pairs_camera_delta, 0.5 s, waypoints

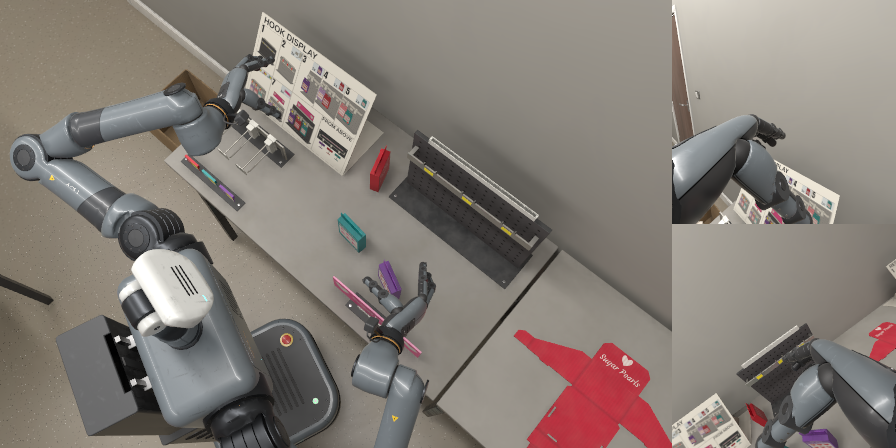R 124 108 1188, -24 -67 70, 97 -17 17, 96, tips 17 -13 122, 29 106 123, 6 107 125, -18 107 121. L -140 -293 1246, 69 -8 72, 20 98 -9, 96, tips 17 13 122, 29 -106 123, 6 -107 125, -18 -107 121. Base. Camera 1584, -5 -34 -94

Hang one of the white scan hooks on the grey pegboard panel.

R: position x=+0 y=+1 z=+0 | L: position x=+0 y=+0 z=+0 | base forward=+0 left=+0 turn_left=+10.9
